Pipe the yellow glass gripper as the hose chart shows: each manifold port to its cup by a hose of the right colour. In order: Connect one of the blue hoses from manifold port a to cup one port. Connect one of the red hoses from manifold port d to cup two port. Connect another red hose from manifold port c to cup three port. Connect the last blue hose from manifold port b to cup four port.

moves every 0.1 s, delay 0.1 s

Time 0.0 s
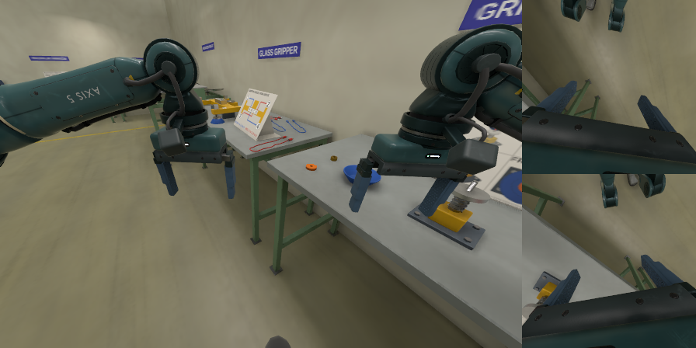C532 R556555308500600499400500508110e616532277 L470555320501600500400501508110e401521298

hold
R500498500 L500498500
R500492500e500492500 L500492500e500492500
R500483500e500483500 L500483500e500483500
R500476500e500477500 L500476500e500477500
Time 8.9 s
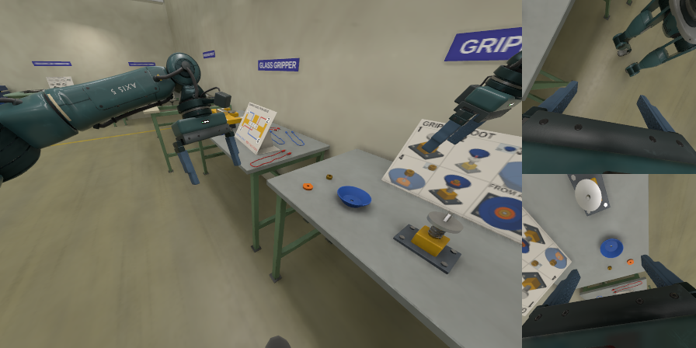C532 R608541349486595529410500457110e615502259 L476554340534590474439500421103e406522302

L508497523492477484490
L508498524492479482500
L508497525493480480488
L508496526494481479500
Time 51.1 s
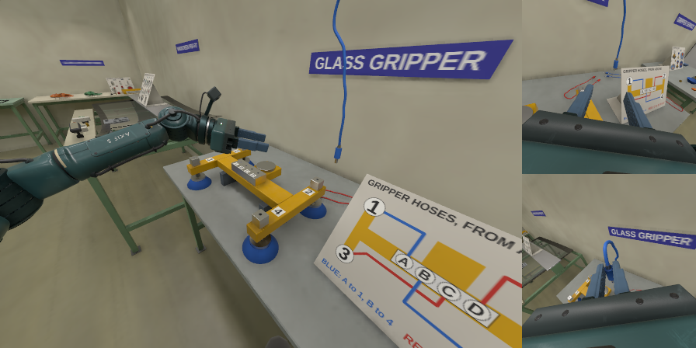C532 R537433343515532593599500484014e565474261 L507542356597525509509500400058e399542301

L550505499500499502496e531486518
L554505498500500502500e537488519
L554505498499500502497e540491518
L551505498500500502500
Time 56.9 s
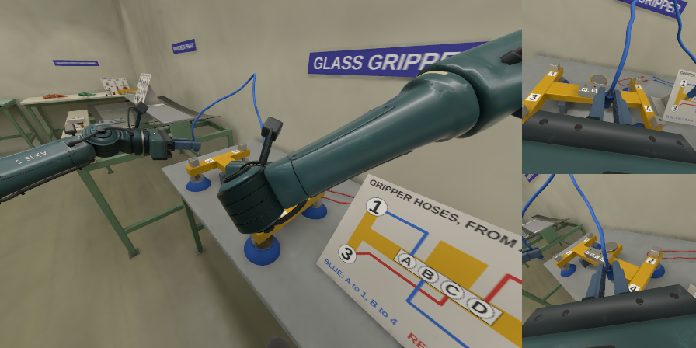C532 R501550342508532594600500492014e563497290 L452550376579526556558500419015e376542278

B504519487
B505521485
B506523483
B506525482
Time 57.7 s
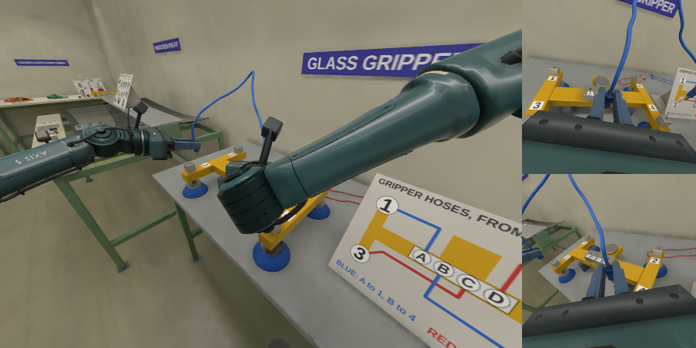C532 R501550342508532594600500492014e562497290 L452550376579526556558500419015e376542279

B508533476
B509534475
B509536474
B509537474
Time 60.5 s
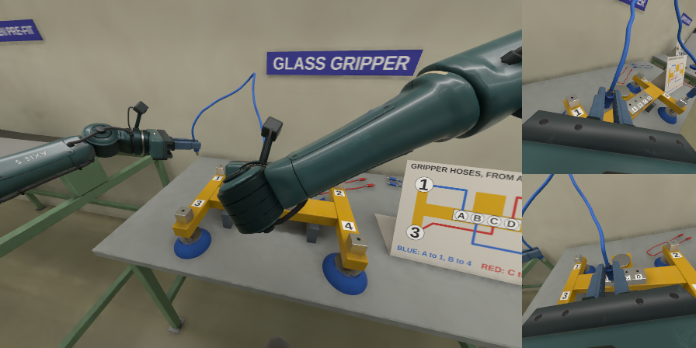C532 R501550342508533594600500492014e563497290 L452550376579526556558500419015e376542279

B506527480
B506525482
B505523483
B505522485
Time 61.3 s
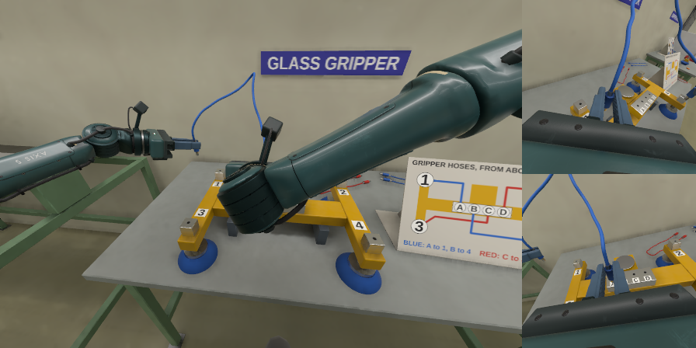C532 R501550342508533594600500492014e563497290 L452550376579526556558500419015e376542278

B503511493
B502508494
B501506496
B501503497
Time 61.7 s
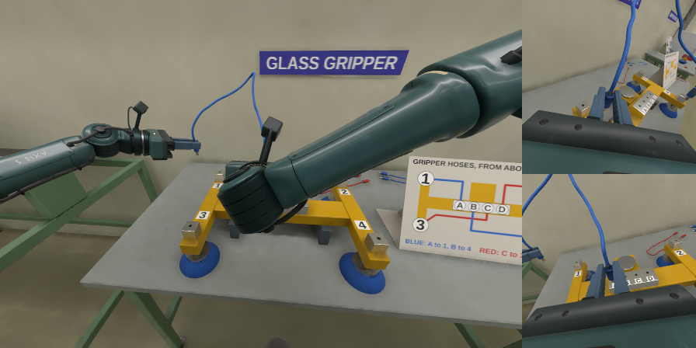C532 R501550342508533594600500492014e563497290 L452550376579526556558500419015e377542278

hold
hold
hold
hold
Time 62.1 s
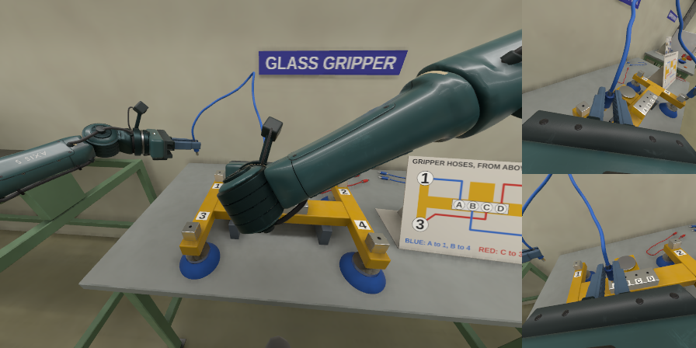C532 R501550342508533594600500492014e563497290 L452550376579526556558500419015e377542277

hold
R500501502 L501501502
R501508512 L503508514
R502518524 L507516528
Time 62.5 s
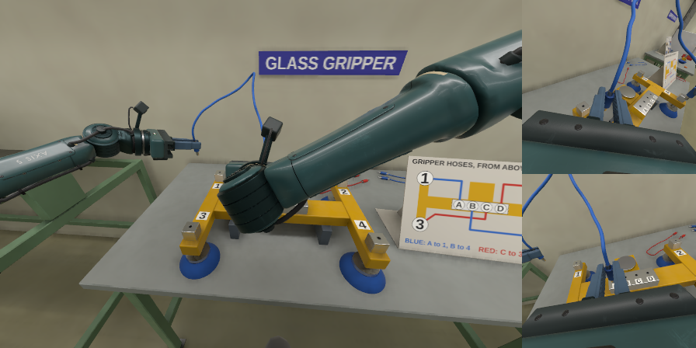C532 R501552344508533594600500492014e564498291 L453551378579526556558500419015e378543280

R503528536 L511526543
R503535541e496525516 L513531551
R503540539e494527516 L512537549
R502542532e492529515 L510540541
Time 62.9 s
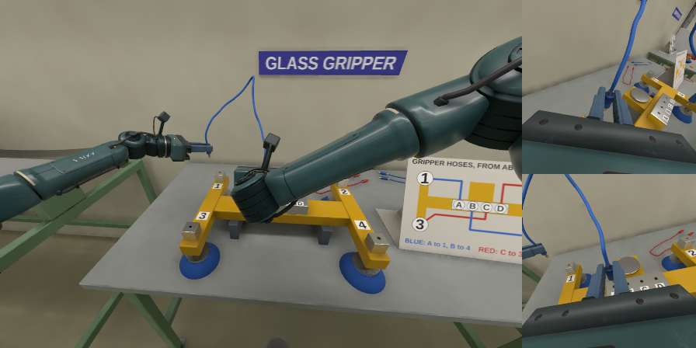C532 R503565359508533594600499492014e562508297 L457564397579526555557500418015e391550295

R501537519500500501500e493526512 L505538525
R500529507e494519508 L502531510
R499516500 L499517501
L500506499
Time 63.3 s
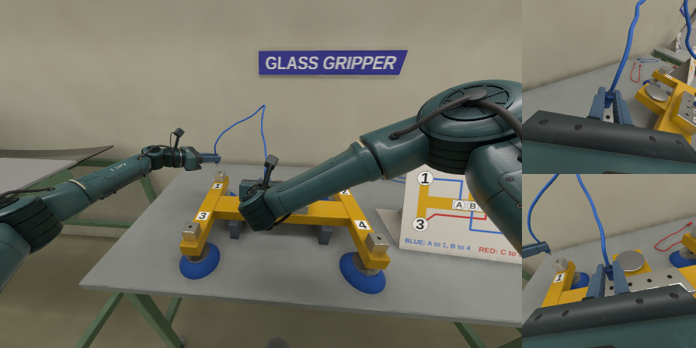C532 R503577364508533594600500492014e559516301 L459576403579526556558500419015e398557299

hold
hold
hold
hold
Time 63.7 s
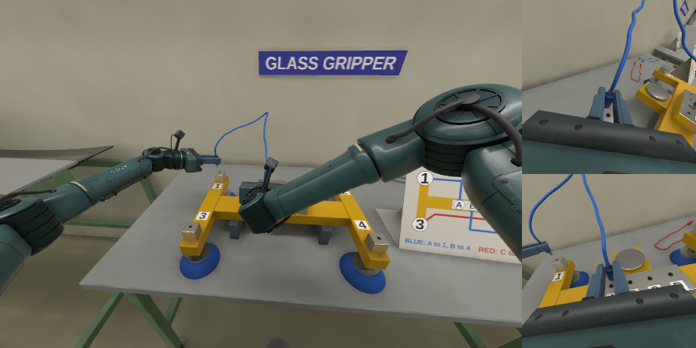C532 R503578364508533594600500492014e559516301 L459576403579526556558500419015e398557299

L500500500
hold
hold
hold
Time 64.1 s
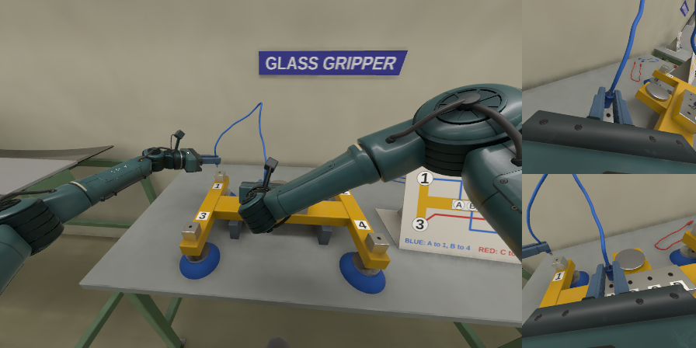C532 R503578364508533594600500492014e559516301 L459576403579526556558500419015e398557299

hold
hold
R499501500 L501501498
R498502500 L503502497
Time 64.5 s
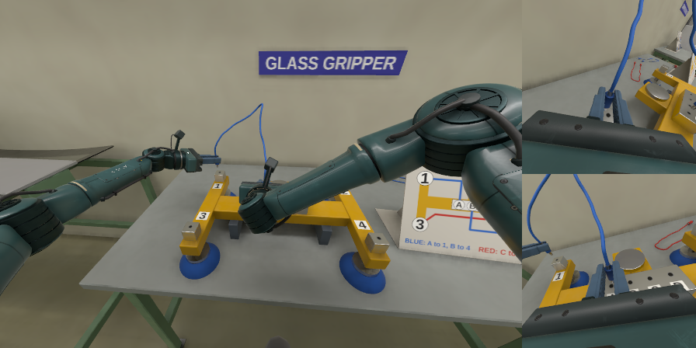C532 R503578364508533594600500492014e559516301 L459577403579526556558500419015e398557299

R497503499 L503503496
R497503499 L502504497
R497504500 L502505497
R498504500 L502505498
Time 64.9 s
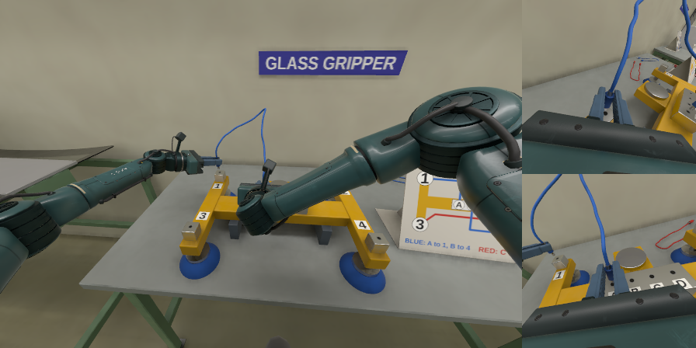C532 R502579363508533594600500492014e558518301 L460578402579526556558500419015e397558298

R499504500 L501505498
R499504500 L500505499
R500504500 L500505500
R500504500 L500506500
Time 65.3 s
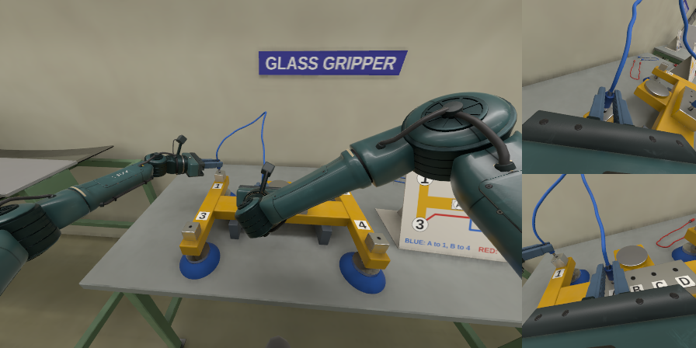C532 R501581363508533594600500492014e557519302 L460580401579526556558500419015e397559298

R500504500 L500505500
R500505500 L500505500
R500506500 L500506500
R500506500 L500508500
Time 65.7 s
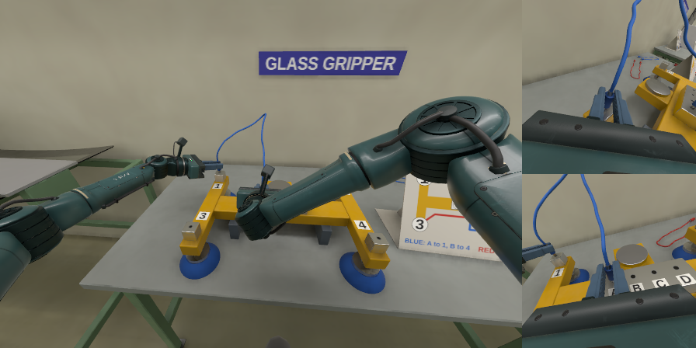C532 R501582363507532594600500492014e557520302 L461582401579526556558500419015e398560298

R500507501 L499508500
R500508501 L499510500
R500507501 L500510500
R500508501 L500510500
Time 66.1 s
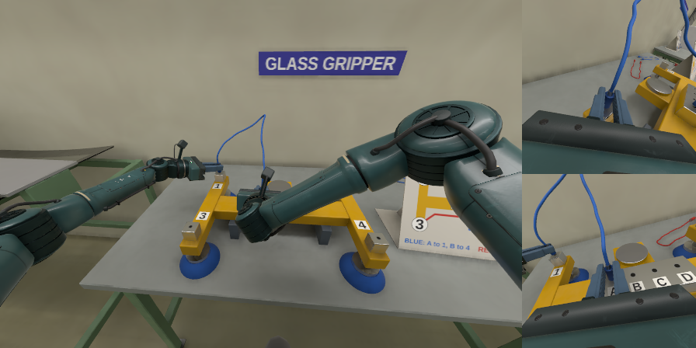C532 R501583364508531595600500492014e557521303 L460584402579525557558500419015e398562299

R500509501 L500512500
R500511501 L500514500
R500512501 L500516500
R500513501 L500518500
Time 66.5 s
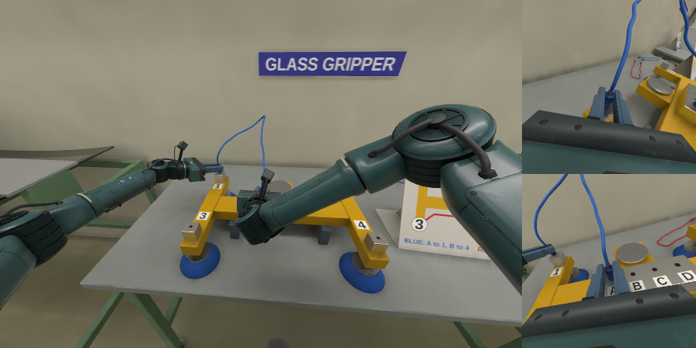C531 R501585364508531595600500492014e556522304 L460585402579524557559501419015e399563299

R500511501 L500518500
R500513501 L500519500
R500514501 L500520500
hold
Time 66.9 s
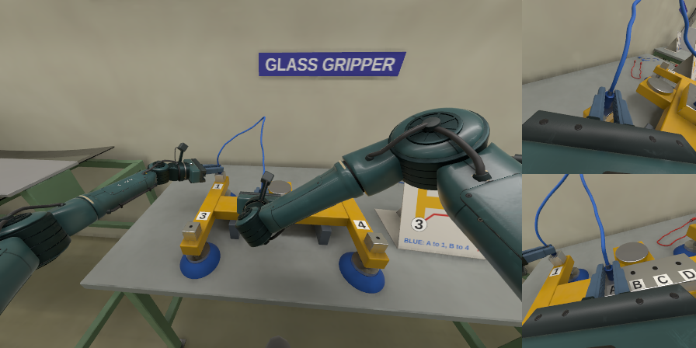C531 R501585364508529595600501492015e556523304 L460585402579523557559501419015e399564299

hold
hold
R501508501 L499514500
R501505501 L499509500
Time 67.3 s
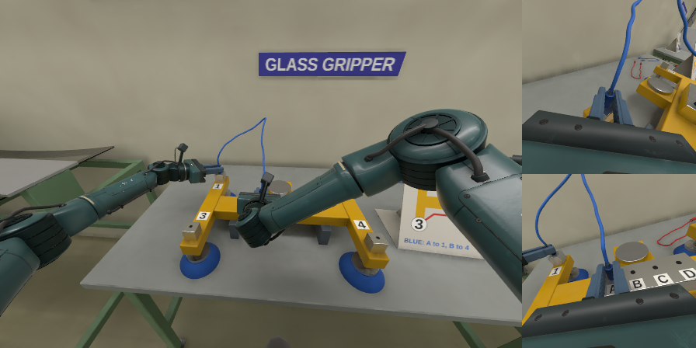C531 R501585364507530595600500492014e556523304 L460585402579523557559501419015e399564299

R501502501 L499504500
R501499501e500494498 L499500500
R501498501 L499498499
R501497500 L499497499
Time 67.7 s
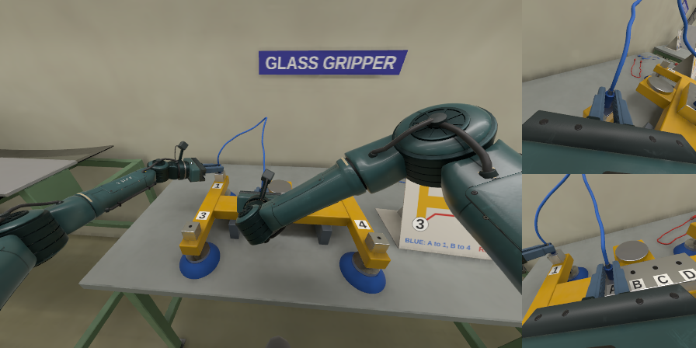C532 R501584363507533594600500492014e556521302 L461585401579526556558500419015e398562298

hold
hold
hold
hold
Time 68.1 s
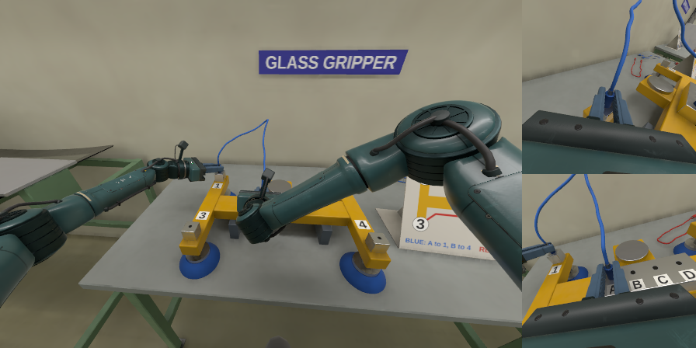C532 R501585363507533594600500492014e557521302 L461585401579526556558500419015e398562298

hold
R500499499500500500500
hold
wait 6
R500499499500500500515 L499497499500500500515
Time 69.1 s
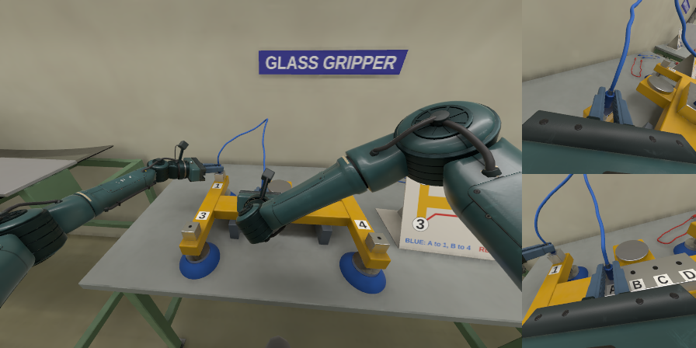C532 R501585363507533594600500492014e557521302 L461585401579526556558500419015e398562298

hold
hold
R500501500
R500499497 L499499499
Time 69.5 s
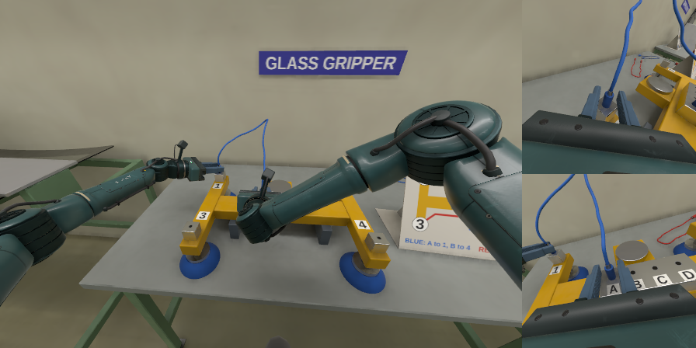C532 R501584363507533594600500492029e557521303 L460584401578526556558500419030e398561298

R499492484501500500500 L493496495
R499484470500500500500 L487492491
R503479460498499500500e507478492 L483490488
R510476458495498500500 L484490486
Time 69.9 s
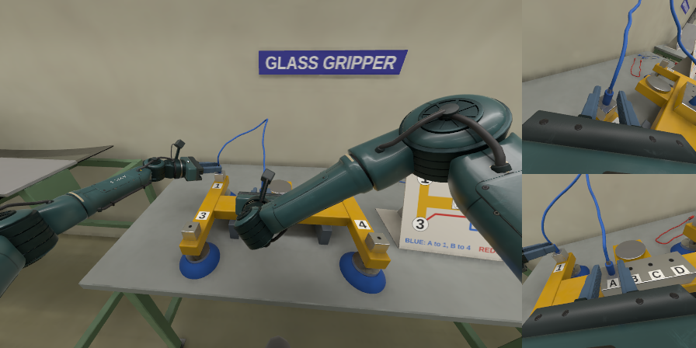C532 R501580355507533594600500493029e558516301 L457582399578526556558500419030e393560295

R524477466489496500500 L485489483500501500500
R537479477483494499500 L485487481500502500500
R550480487478492499500e578475464 L488485479500503500500
R557481493475490499500e583481452 L492485478500503500500
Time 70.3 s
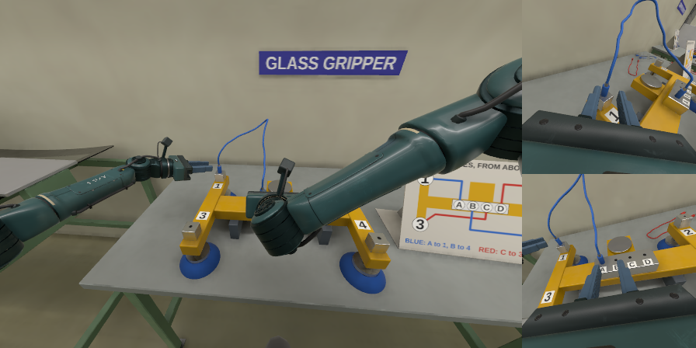C532 R512571342501550587600499499029e581505291 L450577392579526555557500418030e386557288

R560481495474490498500e578490446 L499485476500504500500
R560481495474490498500e564500448 L505486475500505499500
R560480495474490497500 L511487475500506499500
R561479495474489496500 L514487475500507500505
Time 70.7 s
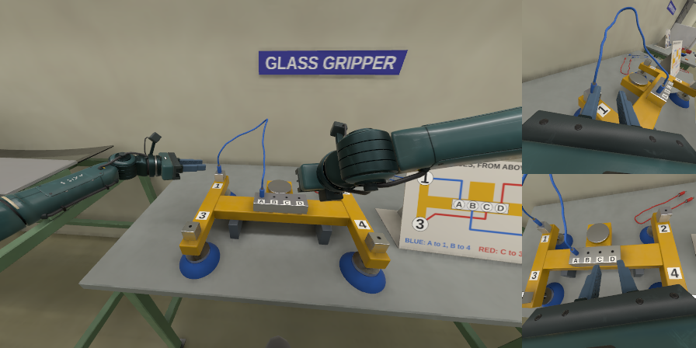C532 R537563340492577563599500513029e609503270 L451571382583525550552500415030e380554282

R561480494474488494500 L518487474500507500500
R562481494475487493505 L521488473500507500500
R563483494477486493500 L523490472500508499500
R565486494479485492500e503503498 L523490472500508499504
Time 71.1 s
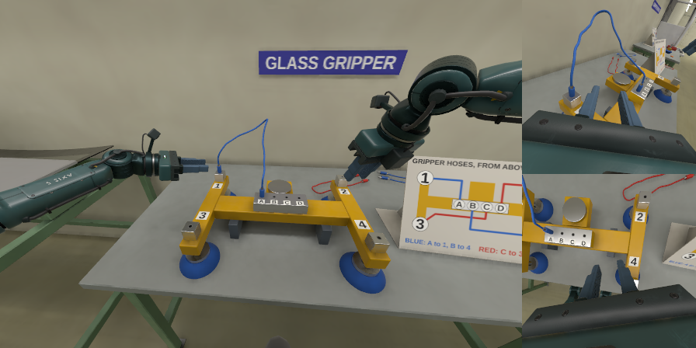C532 R562554338490595531595500530029e617508264 L458566370587526542544500410035e378552279

R566490495481484491500e500501501 L523491472500508500500
R567491496484482491508e498500504 L523492472500508500505
R569493497485481490500 L522493473500508500500
R570493497486481489503 L522495473500508499506
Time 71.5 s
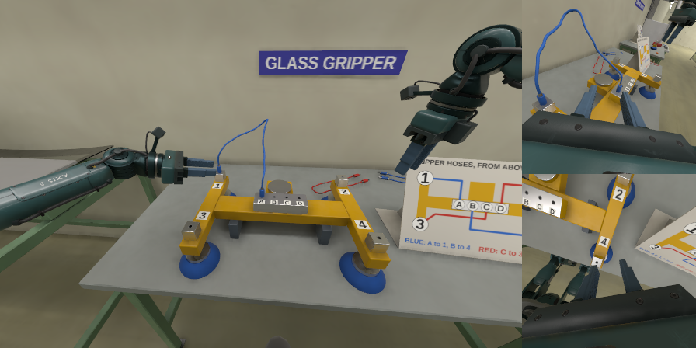C532 R590549336496600506585501552037e617509264 L468562359591525532533500406044e377551278

R569492498486482488500 L521495474500507499500
R569492498487482487500 L519496476500507500503
R565493498488482487500 L516496480500506500500
R560493499490484488503 L514498483500505500503
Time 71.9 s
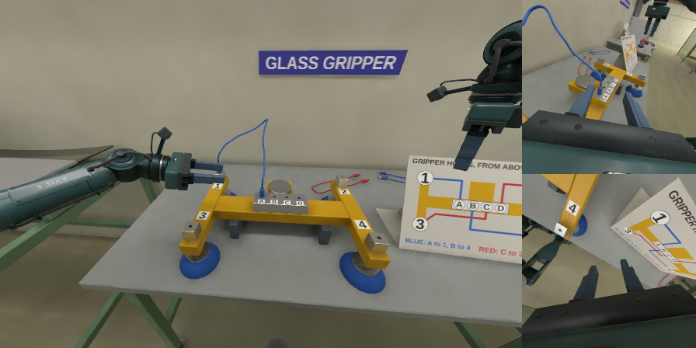C532 R618546335512599489569500573040e614510269 L476560348594525523524500403053e377551278

R548494500492487489500 L512498486500504500500
R535495500495491491500 L510498488500503500500
R518497500497495494500 L505498493500502500500e500495501
Re497496501 L501499497
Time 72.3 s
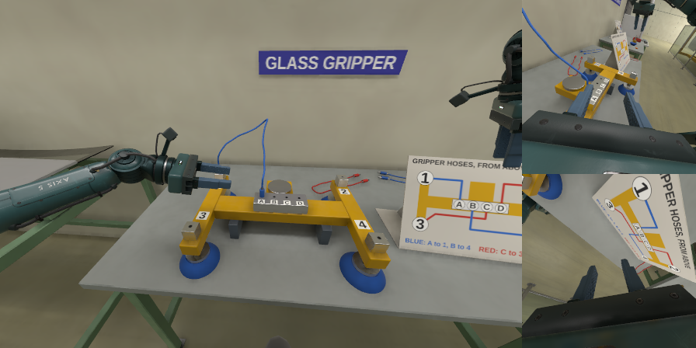C532 R636544335526595483556500583043e612510272 L481559343595525518519500402056e377550278

hold
R500499500
hold
hold
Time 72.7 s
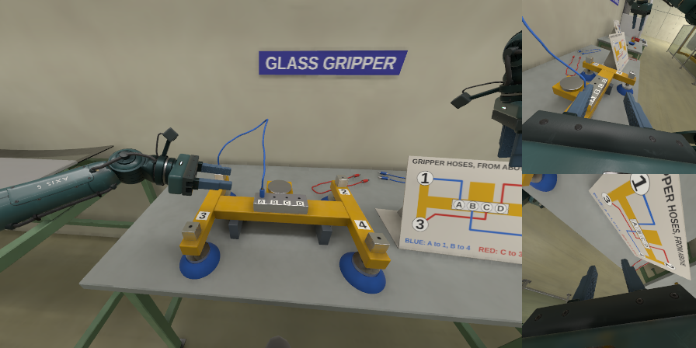C532 R636544334527595482555500584043e611509272 L481559343595525518518500402056e377549278

R500495500e500495501 L500495500e500498500
R500488500e500489501 L500489500e500491500
R500485500e500486500 L500486500e500487500
R500491500e500490500 L500490500e500490500
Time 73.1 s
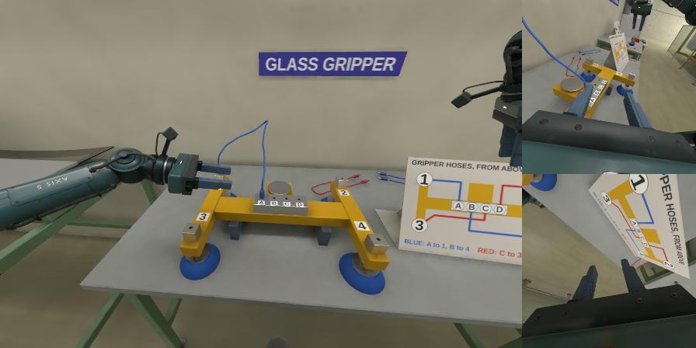C532 R636543334527594482555500583043e611508272 L481559343595525518518500402056e377549278

Le500496500
hold
hold
R500499500
hold
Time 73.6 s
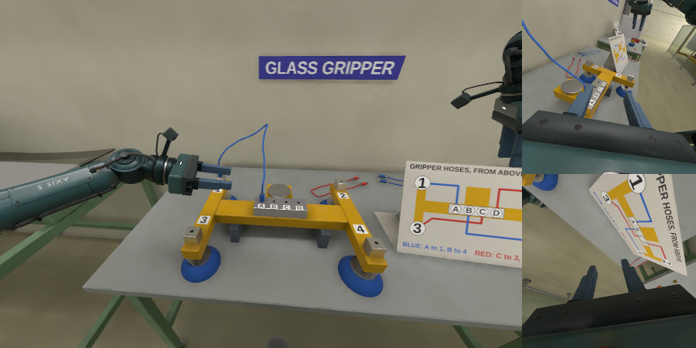C532 R636544334527594482555500583043e611509272 L481559343595525518518500402056e377550278

hold
B499498503
B499494506
B498491509
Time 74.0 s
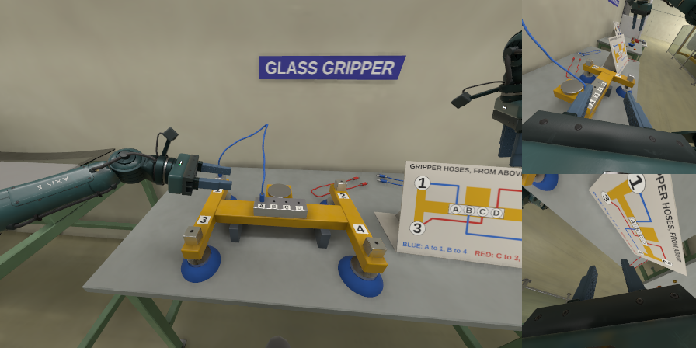C532 R636543335528594482555500583043e612509272 L481559343595525518518500402056e378550277

B498488511
B497486514
B497483517
B496481520
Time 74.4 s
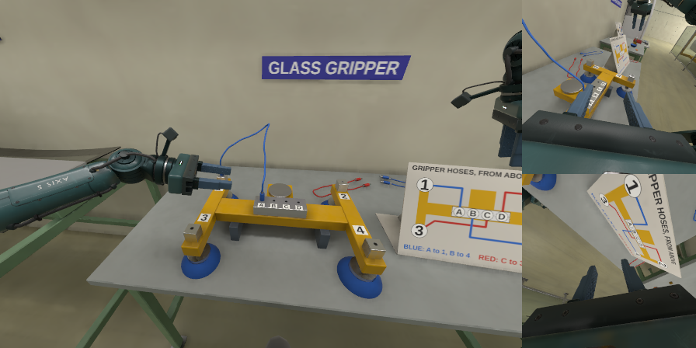C532 R636543335528594482555500583043e612509272 L481559343595525518518500402056e378550277

B496478523
B495476526
B495473528
B495471530
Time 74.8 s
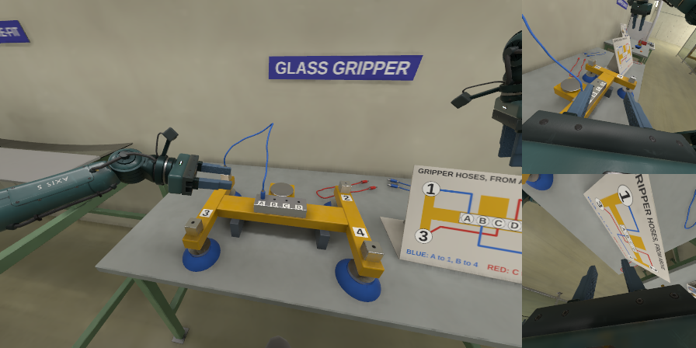C532 R636543335528594482555500583043e612509273 L481559343595525518518500402056e378550276

B494469532
B494467534
B494465536
B494463538
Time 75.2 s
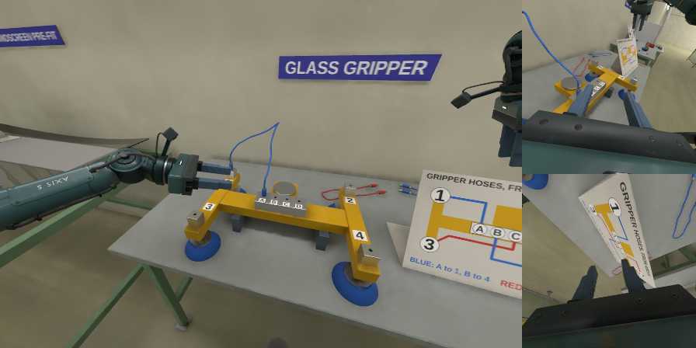C532 R636543335528594482555500583043e612509273 L481559343595525518518500402056e378550276

B493462539
B493461540
B493460542
B493459543
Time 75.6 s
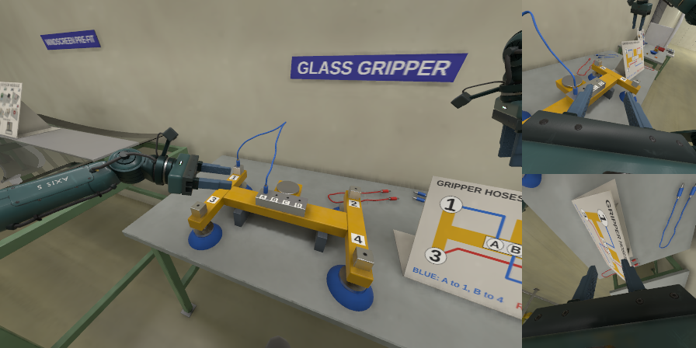C532 R636543335528594482555500583043e612509273 L481559343595525518518500402056e378550275

B493459543
B493458543
B492458543
B492458543
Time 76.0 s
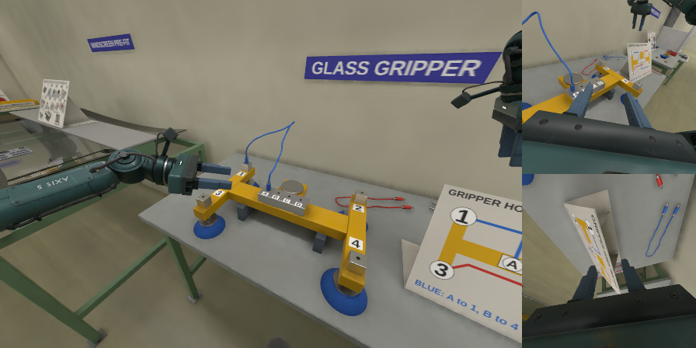C532 R636543335528594482555500583043e613509273 L481559343595525518518500402056e378550275

B493459543
B493459543
B493459543
B493460542
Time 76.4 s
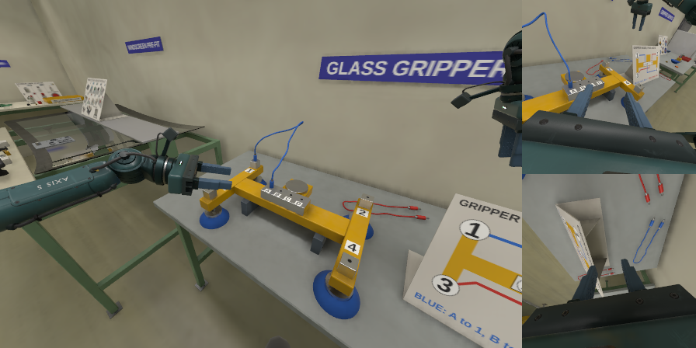C532 R636544335528594482555500583043e612509273 L481559343595525518518500402056e378550275

B493461540
B493462538
B493463537
B494465536
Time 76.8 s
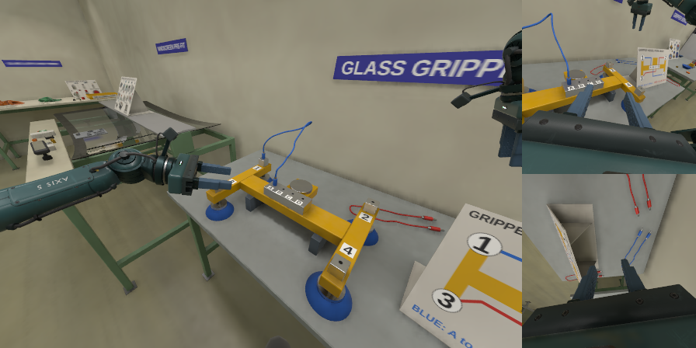C532 R636543335528594482555500583043e612509273 L481559343595525518518500402056e378550276

B494467535
B495470532
B495472530
B495473527
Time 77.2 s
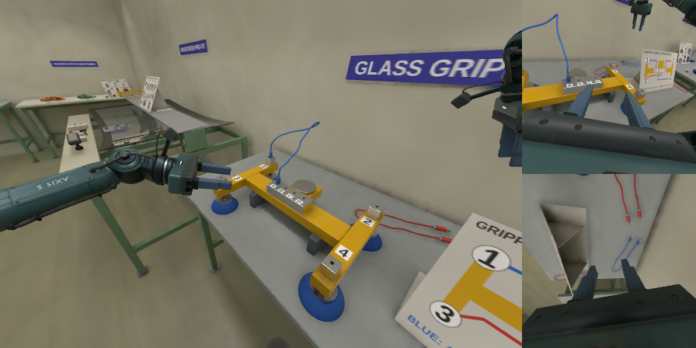C532 R636543335527594482555500583043e612509273 L481559343595525518518500402056e378550276

B495475525
B495478523
B496481520
B497484517
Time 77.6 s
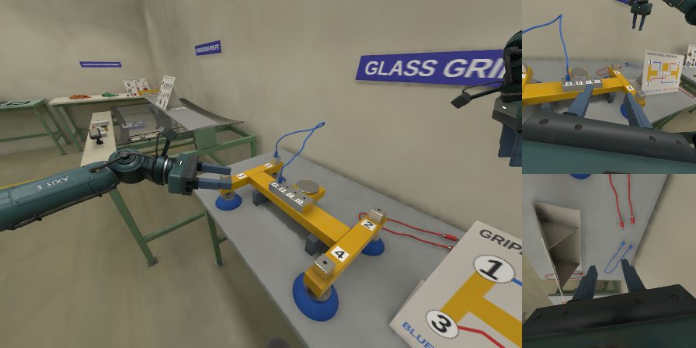C532 R636544335527594482555500583043e612509272 L481559343595525518518500402056e377550277

B498486514
B498489512
B498492509
B499495505
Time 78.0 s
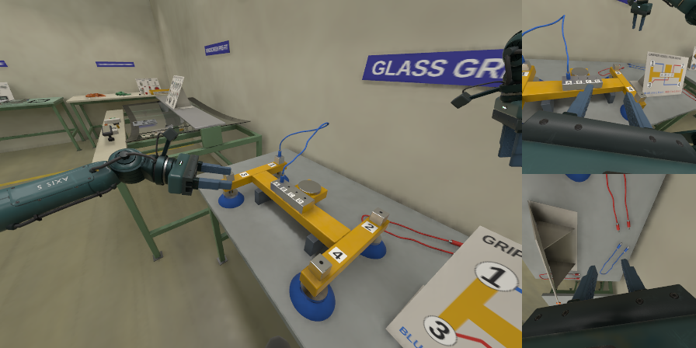C532 R636544335527594482555500583043e611509272 L481559343595525518518500402056e377550277

hold
hold
hold
hold
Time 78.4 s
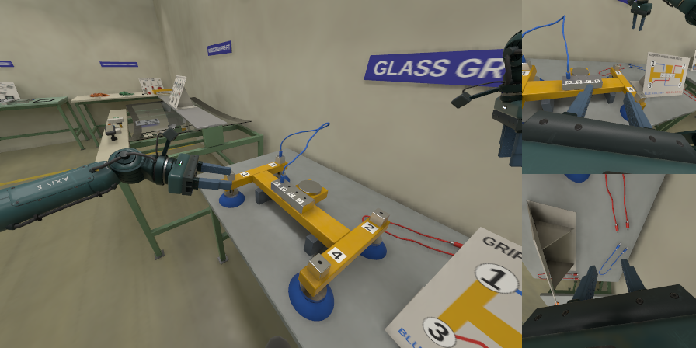C532 R636544335527594482555500583043e611509272 L481559343595525518518500402056e377550278

hold
hold
B502500500
B508499500
B513499500
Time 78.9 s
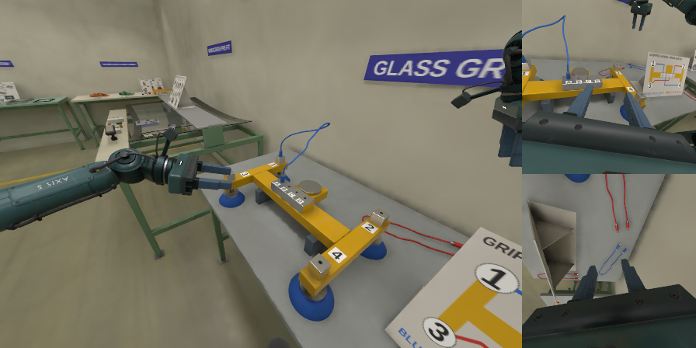C532 R636543335527594482555500583043e611509273 L481559343595525518518500402056e377550279

B510499500
hold
hold
hold
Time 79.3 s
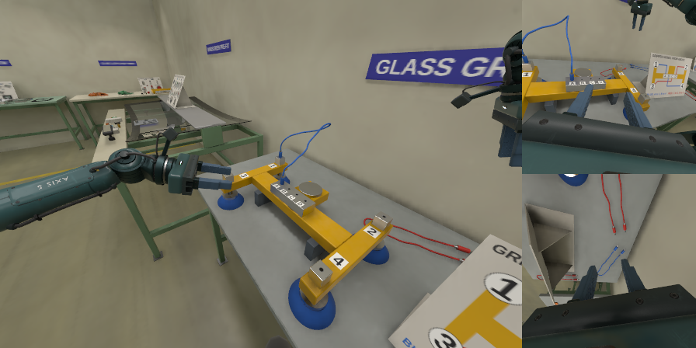C532 R636544335527594482555500583043e611509272 L481559343595525518518500402056e377550278

hold
hold
hold
R505514501
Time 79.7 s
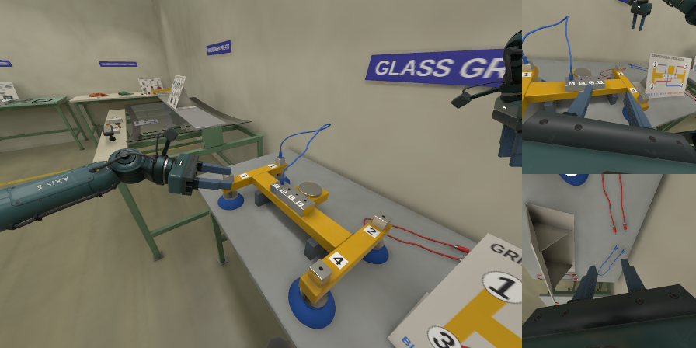C532 R636543335527594482555500583043e611509272 L481559343595525518518500402056e377550278

R511530503500499500500
R517547504
R519555504500499500500
R520559503500499501500
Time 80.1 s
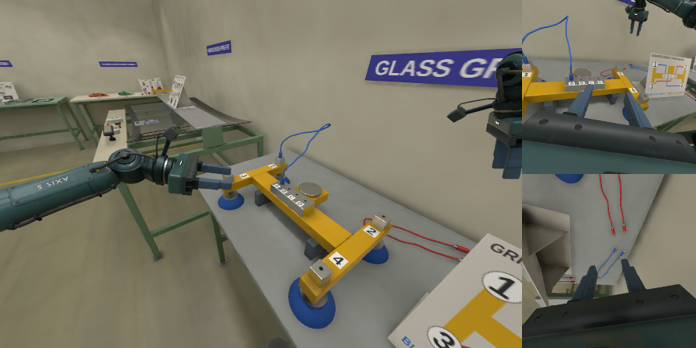C532 R641557336528594482554500584043e615516272 L481559343595525518518500402056e377550278

R521559503
R521559501501499500500
R519559498
R518559495501499500500
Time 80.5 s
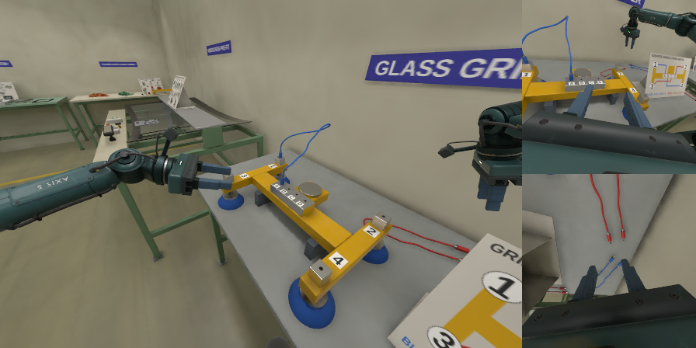C532 R650582336528594482553500585043e619527272 L481559343595525518518500402056e377550278

R518559493
R517556492
R515551492
R512541493
